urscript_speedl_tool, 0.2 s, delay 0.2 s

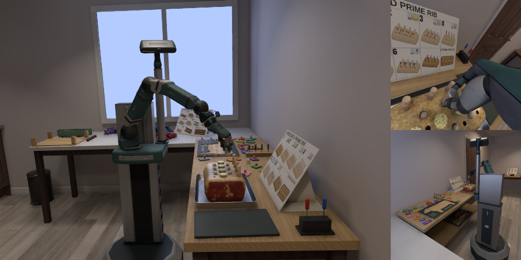R 141 345 1296, 21 97 15, 56 1 -83, 9, tips 15 29 124, 15 64 125, 6 43 71. Base. Camera 559, -1 19 98, 100 3 0

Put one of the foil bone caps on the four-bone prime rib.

speedl(in_tool([-0.048, 0.208, 0.002, -0.04, 0.04, 0.13]), a=5)
rq_move(240)
set_thumb([0.000, 0.000, 0.000])
set_index([0.000, 0.000, 0.000])
set_middle([0.000, 0.000, 0.000])
set_base([0.000, 0.000, 0.00])
